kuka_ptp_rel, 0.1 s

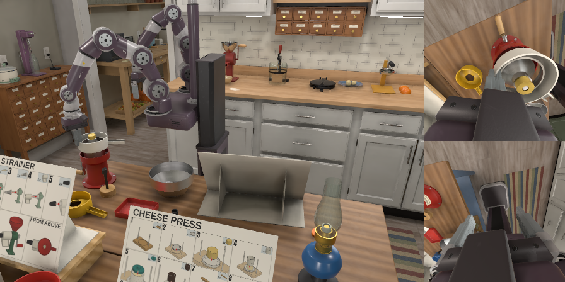R joints -34 2 9 129 0 40 34, 282 -36 1102, 0 0 -100, 0 -100 0, 94. L joints 42 20 27 100 -1 33 -72, 335 436 1002, -1 0 -100, -52 -86 0, 3. Torso joints 782. Base. Camera -669 1498 1588, 30 -86 -40, -95 -33 -1

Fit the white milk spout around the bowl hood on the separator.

L: PTP_REL {A1 -0.02, A2 0.33, A3 0.13, A4 -0.16, A5 -0.01, A6 -0.30, A7 0.03}
L: GRIP(0.0)
